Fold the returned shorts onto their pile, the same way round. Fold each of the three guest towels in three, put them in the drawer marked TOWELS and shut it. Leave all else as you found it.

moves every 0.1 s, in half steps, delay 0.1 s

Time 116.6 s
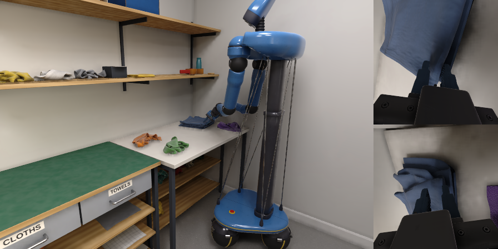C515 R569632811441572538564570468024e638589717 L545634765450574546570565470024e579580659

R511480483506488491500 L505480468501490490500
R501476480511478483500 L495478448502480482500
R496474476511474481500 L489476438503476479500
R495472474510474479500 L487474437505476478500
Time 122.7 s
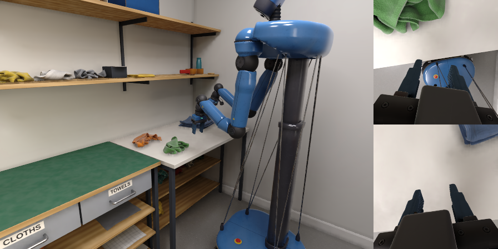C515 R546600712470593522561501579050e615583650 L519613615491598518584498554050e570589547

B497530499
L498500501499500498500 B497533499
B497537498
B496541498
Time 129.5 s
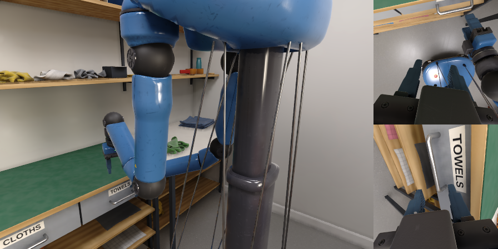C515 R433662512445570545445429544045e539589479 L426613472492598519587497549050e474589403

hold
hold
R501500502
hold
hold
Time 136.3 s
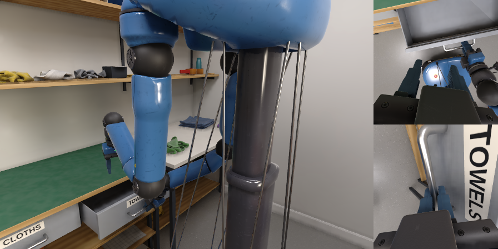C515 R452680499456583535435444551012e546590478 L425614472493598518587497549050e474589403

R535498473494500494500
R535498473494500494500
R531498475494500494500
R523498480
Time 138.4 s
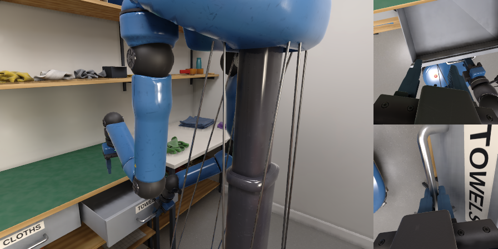C515 R465680488463588530431452554012e556590479 L425614472493598518587497549050e474589403

R519498485496500498500
R519498485
R519498485496500498500
R519498485495500496500
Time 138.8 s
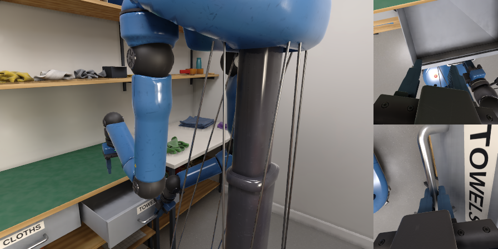C515 R467680487464589529431453555012e557589479 L426614472493598518587497549050e474589403

R519498485
R519498485
R519498485496500498500
R519498485
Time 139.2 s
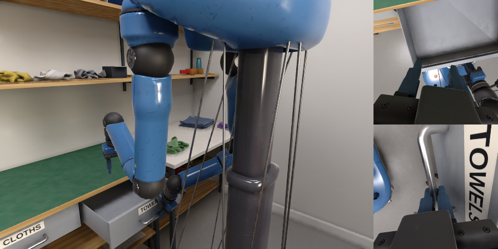C515 R469680485465589528430455555012e559589479 L426614472493598518587497549050e474589403

R519498485496500498500
R519498485
R519498485496500498500
R519498485
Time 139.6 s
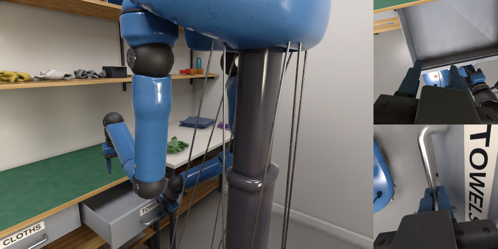C515 R471680483466590528429456556012e560589480 L426614472493598518587497549050e474589403

R519498485496500498500
R519498485
R517498486496500498500
R517498486495500496500
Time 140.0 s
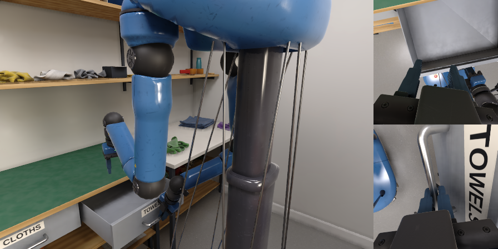C515 R473680482467590527429457556012e561589480 L426614472493598518587497549050e474589403

R519498485
R519498485
R519498485496502498500
R519498485
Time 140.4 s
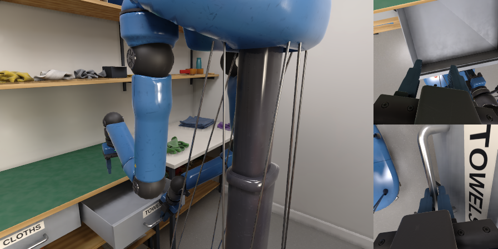C515 R475680480468591526428459556012e562589481 L426614472493598518587497549050e474589403

R519498485496500498500
R517498486
R517498486496500498500
R519498485
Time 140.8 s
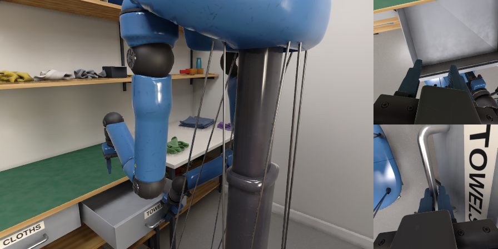C515 R477680478469592525428460557012e563589482 L426614472493598518587497549050e474589403

R519498485496502498500
R517498486
R512498490496500498500
hold
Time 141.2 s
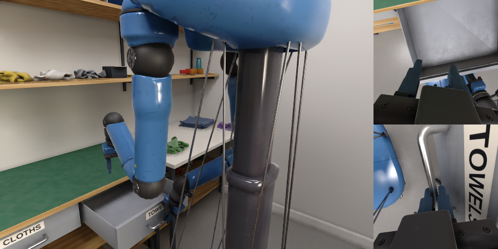C515 R479680477470592525428461557012e564588482 L426614472493598518587497549050e474589403

hold
R502498499500500500500
hold
hold
hold
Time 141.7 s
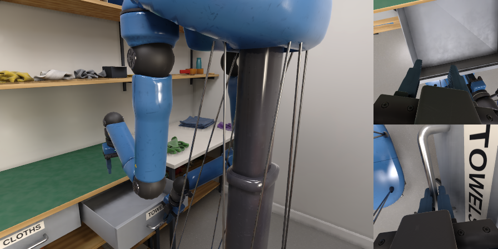C515 R479680477470592524428461557012e564588482 L426613472492598519587497549050e474589403

R500500500
hold
hold
hold
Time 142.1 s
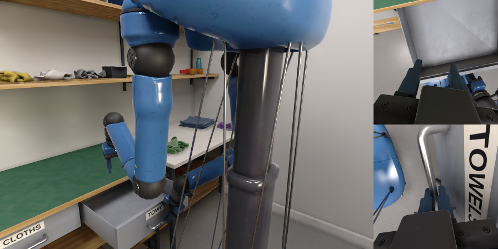C515 R479680477470592524428461557012e564588482 L426613472492598519587497549050e474589403

R500500500500500500518
hold
hold
hold
hold
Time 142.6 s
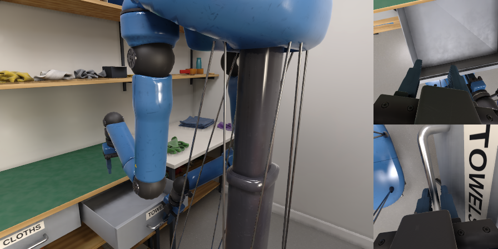C515 R479680477470592524427461557027e564588482 L426613472492598519587497549050e474589403

hold
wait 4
R501500497497500499500
hold
hold
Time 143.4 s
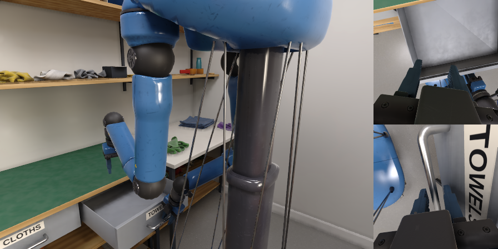C515 R479680477470593524427462557030e564588482 L426613472492598519587497549050e474589403

hold
R500492500e497492499 L500492500e500492500
R500478500e497478499 L500476500e500478500
R500462500e500464500 L500462500e498464501
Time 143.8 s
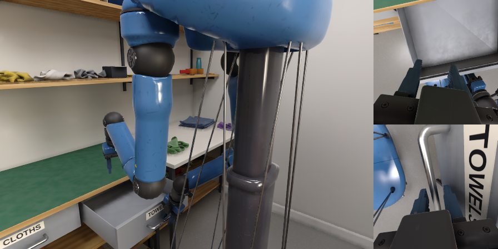C515 R479679477470593523427462558030e564588482 L426613472492598519587497549050e474589403

R500452500e503458501 L500452500e498458501
R500450500e503458501 L502450499e499458503
R503456501e500460500 L502456499e498460501
R500468500e496460500 L500468500e501460497
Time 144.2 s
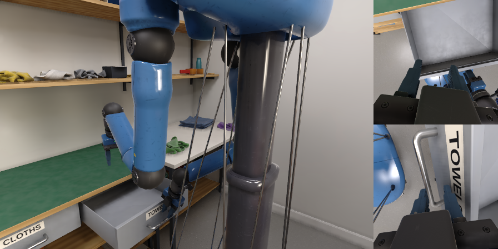C515 R479669477470593523427462558030e565579482 L426603472492598519587497549050e473580403

R500484500e492472498 L498484501e502472496
hold
R500500500500502500500
hold
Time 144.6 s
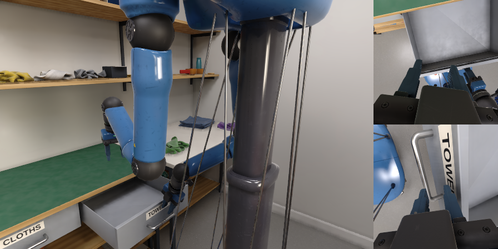C515 R479665477470593523427462558030e564573482 L426599472493598519587497549050e474574403

R500498500500500500500
R500496500
R501474502497504499500
R504444502494510499500
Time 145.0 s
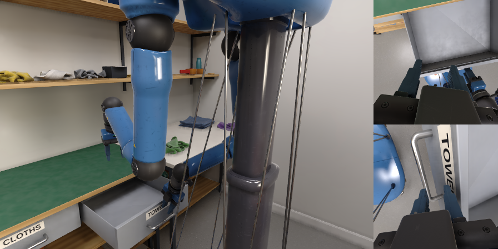C515 R479665477471593523428462558030e564573482 L426598472492598519587497549050e474574403

R506430506493514497500
R504426507492514498500
R503426505492514498500
R503428505492516498515
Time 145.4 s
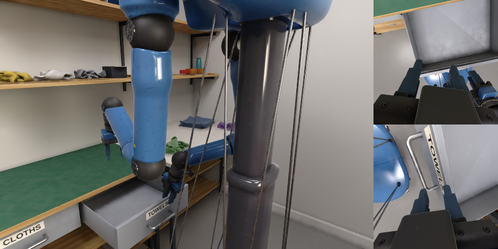C515 R480651478474594521433467566030e570572483 L426598472492598519587497549050e474574403

R496442519493522500500
R486460538492528503500
R483466547492532505500
R483468547490534507500
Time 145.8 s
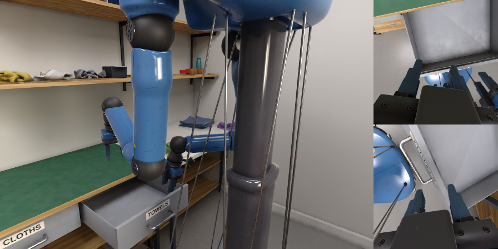C515 R479638482476595519445471578045e571572480 L426598472492598519587497549050e474574403

R483468547492534505500
R483468547491534504500
R483466547491534504500
R483468547492534505500
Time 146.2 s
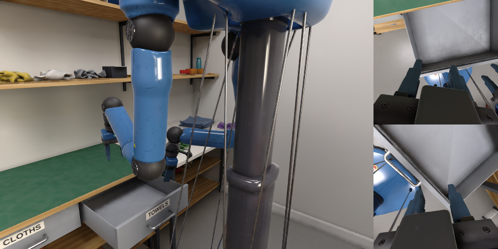C515 R475631493477596517469476592045e568573476 L426598472492598519587497549050e474574403

R483468547492534505500
R483468547492532505500
R482466545492532505500
R483466547489534505500
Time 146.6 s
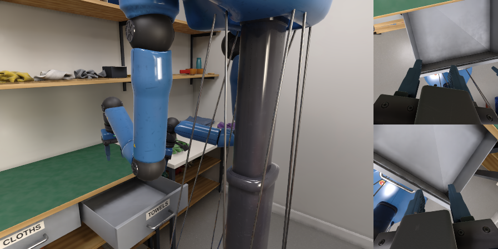C515 R471624503478596516494482598045e561574475 L426598472492598519587497549050e474574403

R483468547489534505500
R483468547492534505500
R482468545492532505500
R483468547491532504500
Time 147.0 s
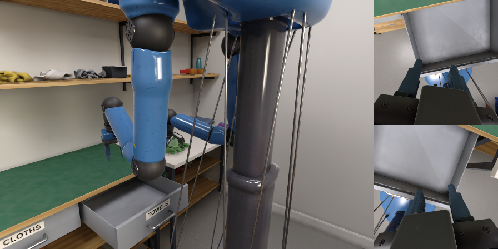C515 R467616514478596514521491597045e553575476 L426598472492598519587497549050e474574403

R483468547491534504500
R483468544492534505500
R489478531495522503500
hold
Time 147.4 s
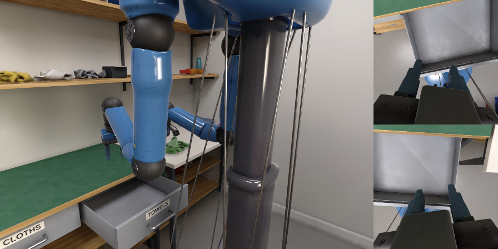C515 R463609524477597512545499589045e544575480 L426598472492598519587497549050e474574403

R500498500
hold
hold
hold
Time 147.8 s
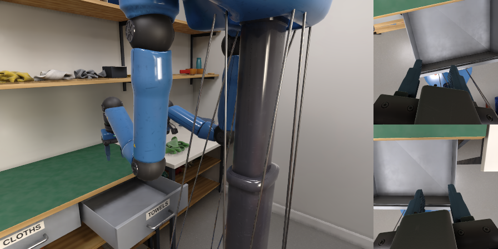C515 R463608526478597513548500588045e543575481 L426598472492598519587497549050e474574403

B500499500
B500495500
B501489500
B502482500
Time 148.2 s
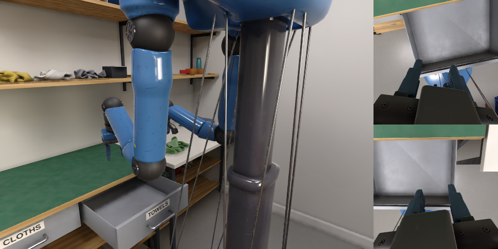C515 R463608526478597513548499588045e543575482 L426598473493598519587497549050e474574403

B502476501
B502470501
B503464501
B504458501
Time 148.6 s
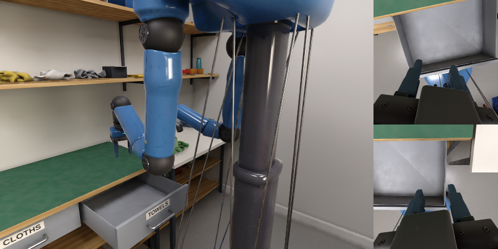C515 R470608536478597513548499588045e549575490 L433598482493598519587497549050e480574411

B504454501
B504450501
B505447501
B505444501
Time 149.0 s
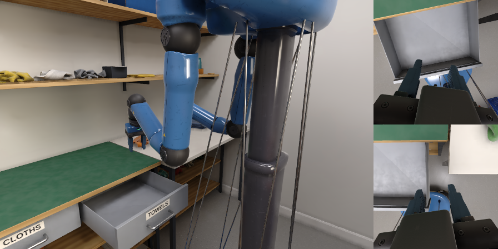C515 R482608553478597513547499588045e561575507 L445598499492598519587497550050e492574428

B505441501
B505439501
B505438501
B506437501
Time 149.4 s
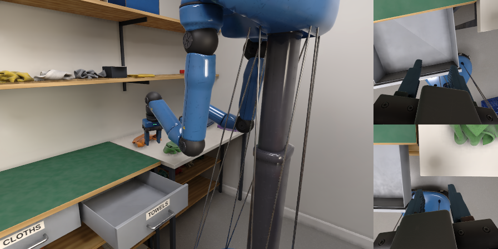C515 R497608575477597512547500588045e575575528 L460598521492598519587497550050e507574449

B506437501
B505438501
B505439501
B505442502
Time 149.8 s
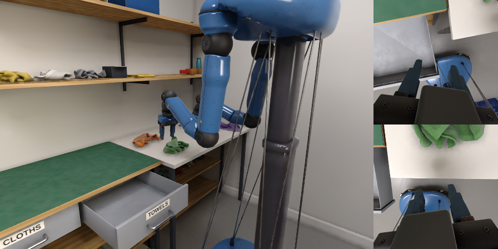C515 R512608598477597512547500588045e591575551 L476598544492598518586497550050e523574472

B505445502
B505448501
B504451500
L499500498 B504456501
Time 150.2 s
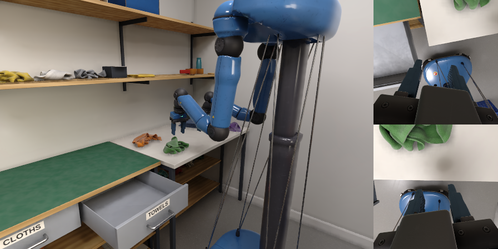C515 R526608618477597512546500589045e605575572 L490598564492598518586497551050e537574493

B503461501
B503467501
B502473500
B502479500
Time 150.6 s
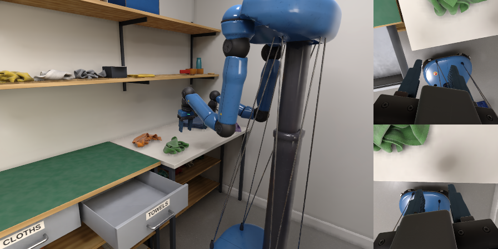C515 R535608632477597512546500589045e615575587 L499598577492598518586498551050e547574508

B502484500
B501491501
B501496500
B503496500
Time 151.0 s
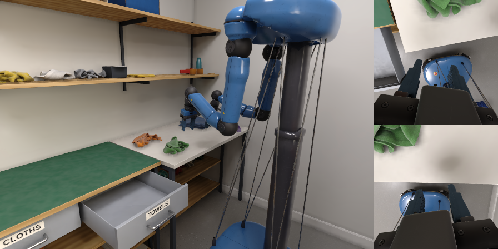C515 R538608637477597512546500589045e619575593 L502598582492598518586498551050e551574514

B509492500
B515486501
B520480501
B525474501
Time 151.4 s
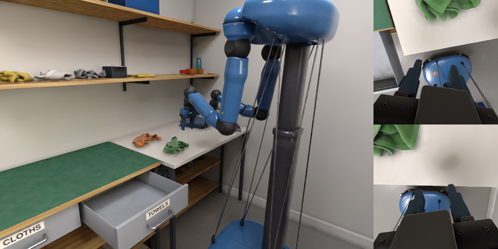C515 R537608641477597513546499589045e618575598 L501598587492598519586497551050e551574518

B529471501
B532468502
B534466502
B535465502
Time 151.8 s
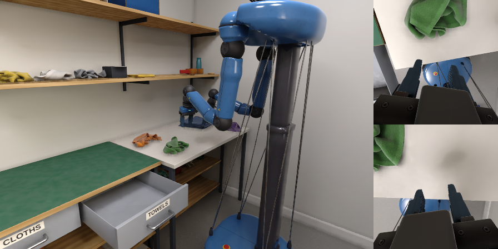C515 R535608661477597512546500589045e616575616 L499598607492598518586497551050e549574536

B536464502
B537463502
B537464502
B535466502
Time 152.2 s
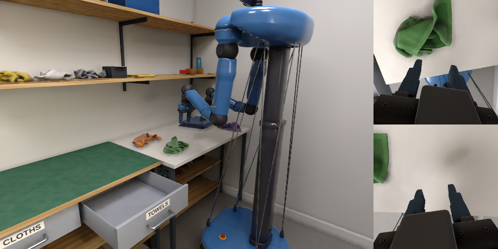C515 R532608683477597512545500589045e614575639 L496598629492598518585497552050e547574558

B532468501
B529471501
B525475501
B520480501
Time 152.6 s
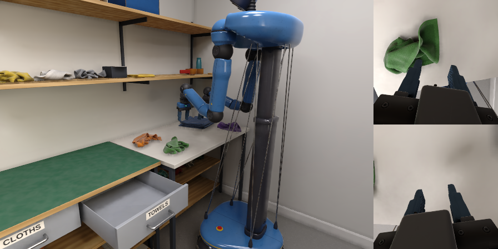C515 R529609703477597512545500590045e611575659 L494598648492598518585497552050e544574579

B515485501
B510490501
B505495500
hold
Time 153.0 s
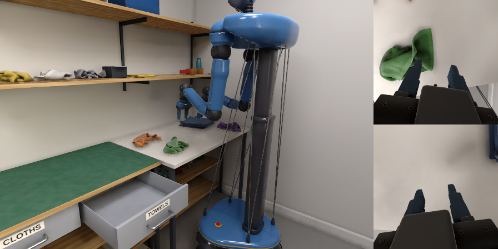C515 R527609712477597511544500590045e609575669 L493599657492598518585497553050e543574588

hold
hold
hold
hold
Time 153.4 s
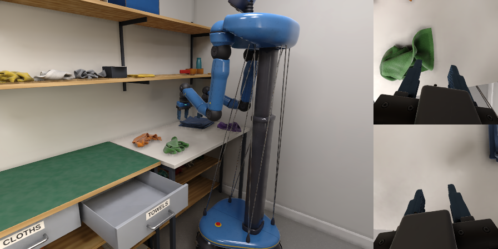C515 R528608711477597512544499590045e609575670 L493598656492598518585497552050e543574589

R482510483498486501491 L499512479498508511480
R464520459497472499500 L498524456497514521500
R458522451499468498500 L500526445498516523500
R458520451498470501500 L499526443499518524500
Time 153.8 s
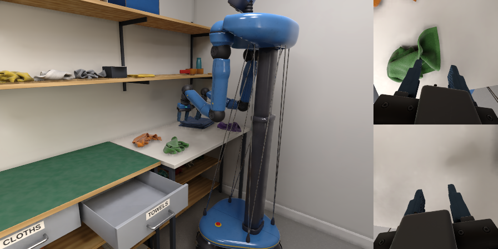C515 R522611706476597507532501595044e608574670 L492602650483597518588507546050e548575583

R458522451497470502500 L498526446497518525500
R458522453498468501500 L498526449495516525500
R459522455497468499500 L497526452496516524500
R459522455496468500500 L497526452496518524500
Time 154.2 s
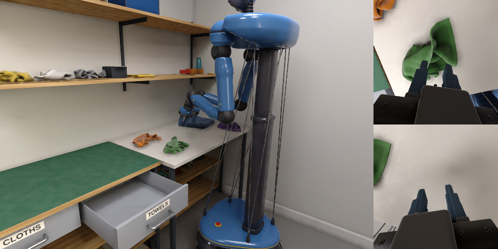C515 R513616695475597501508502600036e603574671 L492608638468593519591525534030e559573569

R459522455497468502500 L498526449497518525500
R460522452498470501500 L500526448497516525500
R461520451498470501500 L500524448496516524500
R461520454498468501500 L500524452496516524500
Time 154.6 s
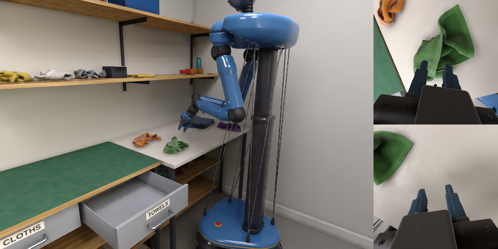C515 R504622685476597493484504599036e597573671 L492614627454586522588542521030e572568557

R462524463498466501500 L499528465495516525500
R460528471499466503500 L496530479492518524500
R461530473498466504500 L495530484489518524500
R462528475499464506500 L496530486489516524500
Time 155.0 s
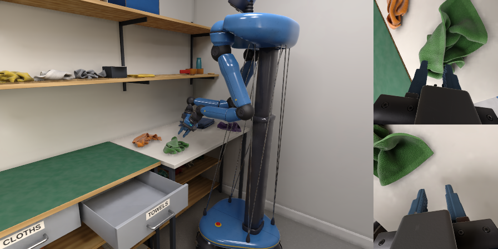C515 R495628676477596486459504591036e588571671 L491620620442577525581559507030e581563550

R463526472500464504500 L497530485489516524500
R463526472500464504500 L497530485490518525500
R461528473500466504500 L497530485490518525500
R461528473500466504500 L497530485491516523500
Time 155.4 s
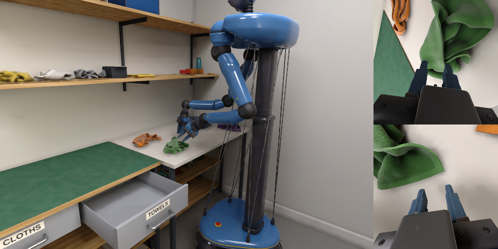C515 R486634670479596479435502576036e579567672 L490627617431567527568573491030e583561547

R461528473500464504500 L496528486491516523500
R466526477500466504500 L499526487491516523500
R481514486499480503500 L500516493494510513500
R494502494 L501506497498504504500
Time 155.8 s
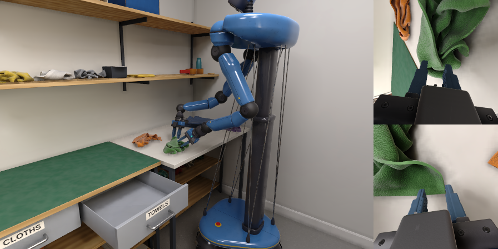C515 R479640665482595475418500558036e566560672 L490633614425558532553582479030e586560548

hold
hold
R503500501
hold
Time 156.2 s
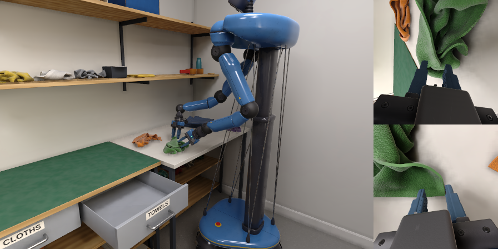C515 R478640664482595474418500557036e564559672 L490633614424557532553582478030e586560549

hold
L502498499
L502498499
hold
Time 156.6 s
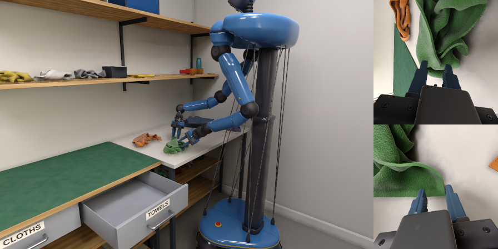C515 R478640664482595474418500557036e564559672 L490633613424557532553582478030e586560549

hold
R499504498 L497512499
R499510498 L496524500
R499512498 L494526502
R499510498 L492524503
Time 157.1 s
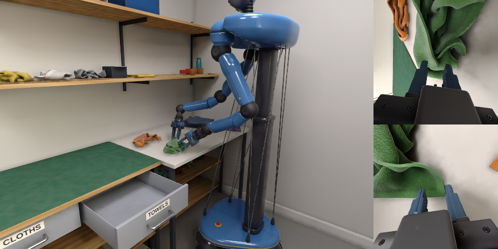C515 R478641664482595474418500557036e564559672 L489636613424557532553582478030e586561550

R499508498 L485514507
R499506498 L478502510
R500508500 L476498511
R500508500 L474498512
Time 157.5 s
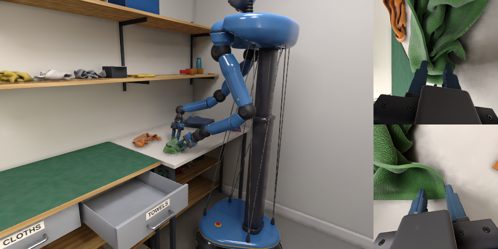C515 R478643664482595474418500557036e562558672 L486639615424557532553582478030e584563554

R500506500 L473498510
R500506500 L477498508
L485498507
hold
